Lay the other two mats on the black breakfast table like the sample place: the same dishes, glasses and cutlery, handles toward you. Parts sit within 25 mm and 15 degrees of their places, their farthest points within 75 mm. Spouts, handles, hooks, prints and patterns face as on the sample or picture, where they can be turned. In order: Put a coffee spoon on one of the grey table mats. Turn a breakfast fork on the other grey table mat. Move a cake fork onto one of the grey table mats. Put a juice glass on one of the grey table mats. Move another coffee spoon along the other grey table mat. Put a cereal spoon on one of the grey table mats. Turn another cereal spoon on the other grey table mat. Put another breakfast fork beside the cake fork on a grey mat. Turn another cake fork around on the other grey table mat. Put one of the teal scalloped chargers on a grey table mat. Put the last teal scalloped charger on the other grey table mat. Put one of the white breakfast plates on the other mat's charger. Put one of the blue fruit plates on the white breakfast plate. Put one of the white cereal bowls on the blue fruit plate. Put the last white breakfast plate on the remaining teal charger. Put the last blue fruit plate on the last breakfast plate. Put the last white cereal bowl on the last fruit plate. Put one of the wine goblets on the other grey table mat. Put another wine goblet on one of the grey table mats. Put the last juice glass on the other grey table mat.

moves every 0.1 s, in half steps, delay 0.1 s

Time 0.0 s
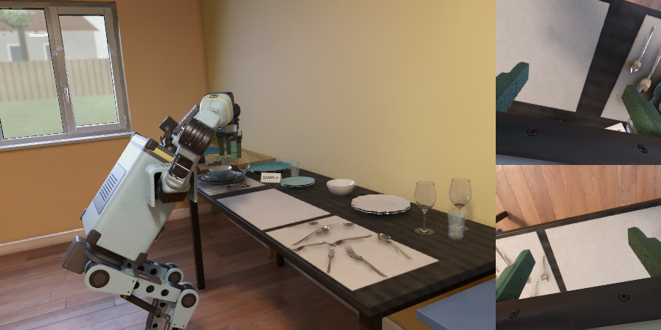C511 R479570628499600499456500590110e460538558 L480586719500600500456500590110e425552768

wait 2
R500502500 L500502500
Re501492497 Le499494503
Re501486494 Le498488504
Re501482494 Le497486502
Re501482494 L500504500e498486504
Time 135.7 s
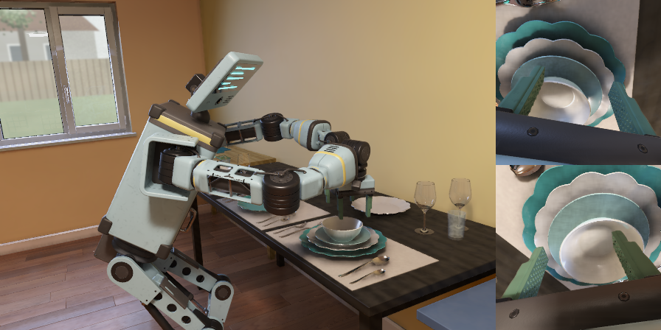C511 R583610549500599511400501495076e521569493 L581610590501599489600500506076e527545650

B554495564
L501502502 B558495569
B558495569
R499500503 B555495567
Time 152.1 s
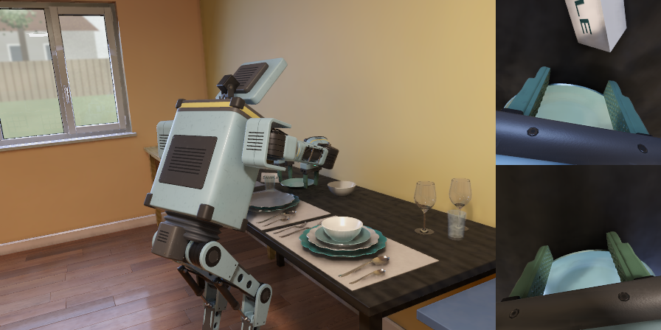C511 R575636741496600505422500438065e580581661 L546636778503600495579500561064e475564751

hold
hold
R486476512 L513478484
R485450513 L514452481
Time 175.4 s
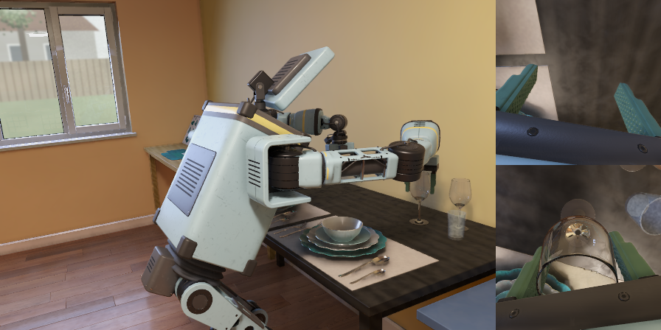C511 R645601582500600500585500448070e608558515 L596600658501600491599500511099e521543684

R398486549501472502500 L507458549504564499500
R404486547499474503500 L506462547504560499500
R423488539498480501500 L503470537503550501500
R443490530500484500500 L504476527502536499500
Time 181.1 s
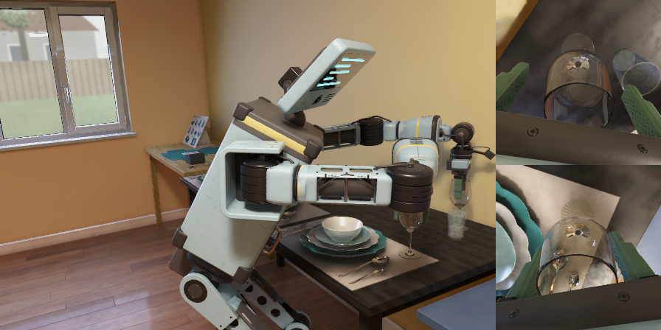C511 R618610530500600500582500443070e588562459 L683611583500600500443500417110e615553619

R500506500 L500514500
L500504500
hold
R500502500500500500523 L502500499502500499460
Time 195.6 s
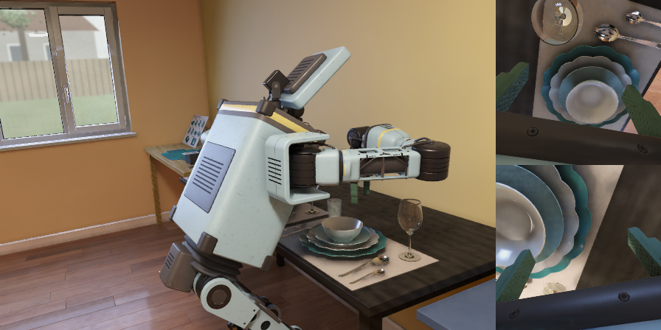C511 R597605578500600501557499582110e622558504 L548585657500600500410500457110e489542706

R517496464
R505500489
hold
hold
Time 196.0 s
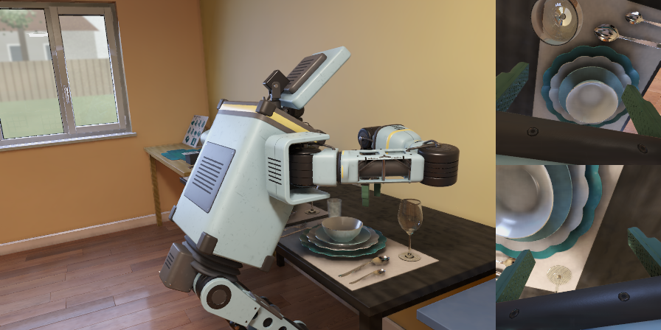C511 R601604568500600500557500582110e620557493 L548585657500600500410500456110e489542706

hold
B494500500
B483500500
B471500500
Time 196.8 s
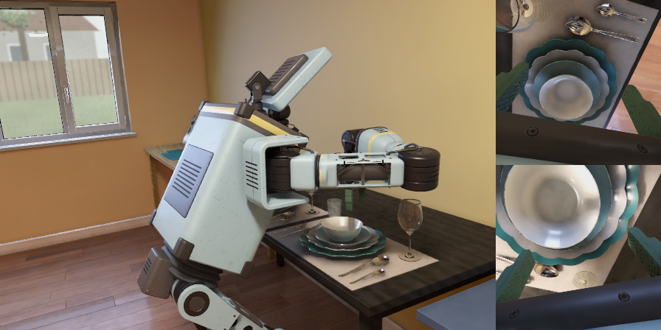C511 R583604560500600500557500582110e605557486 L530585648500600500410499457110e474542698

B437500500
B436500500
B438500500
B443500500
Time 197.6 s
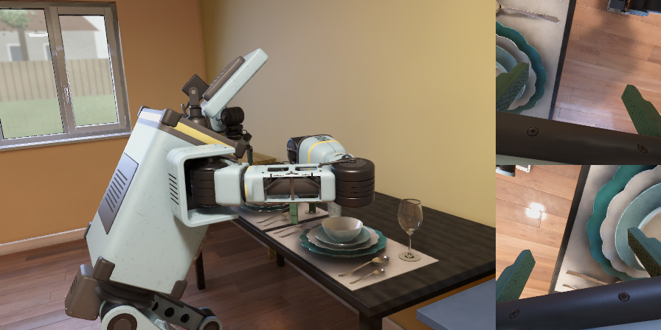C511 R538604538500600500557500582110e559557464 L484584626500600500410500456110e428542676

B489500500
hold
hold
hold
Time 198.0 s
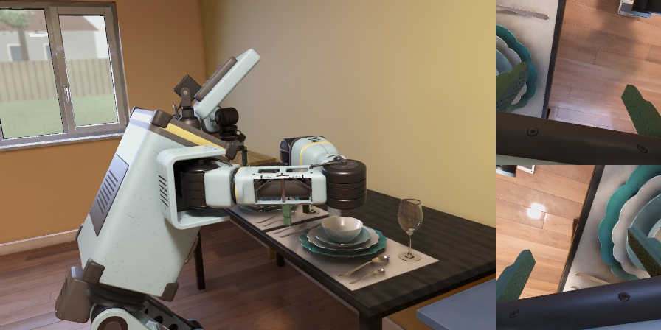C511 R535604536500600500557500582110e553557461 L481585625500600500410500456110e422542673

hold
hold
hold
hold
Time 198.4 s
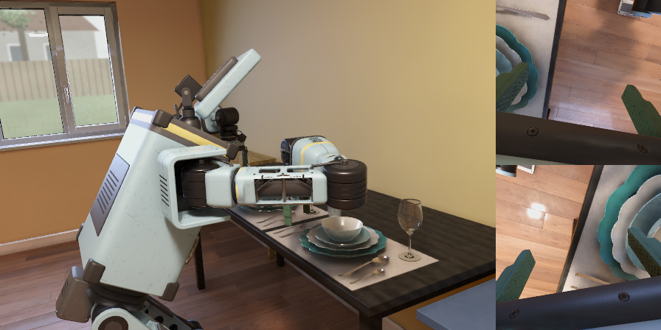C511 R534604536500600500557500582110e553557461 L481585625500600500410500456110e422542674

hold
hold
hold
hold
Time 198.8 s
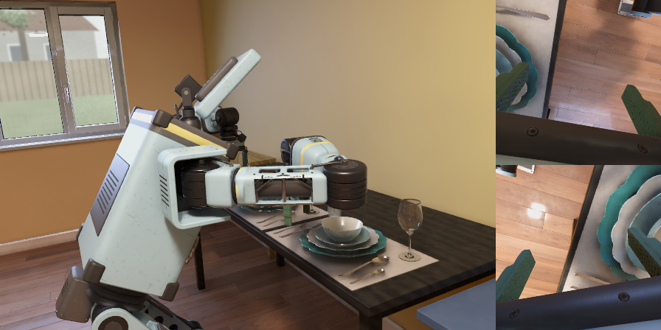C511 R534604536500600500557500582110e553557461 L481585625500600500410500456110e422542673

hold
hold
hold
hold
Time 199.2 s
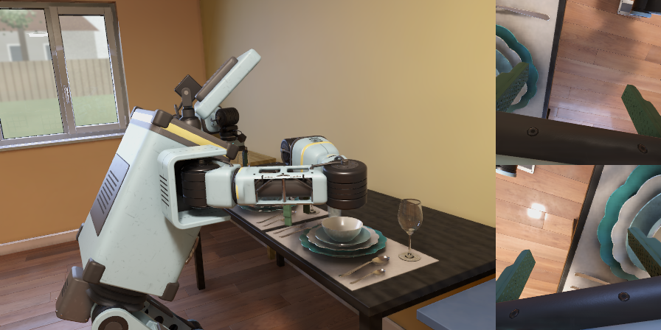C511 R534604536500600500557500582110e553557461 L481585625500600500410500456110e422542673

done
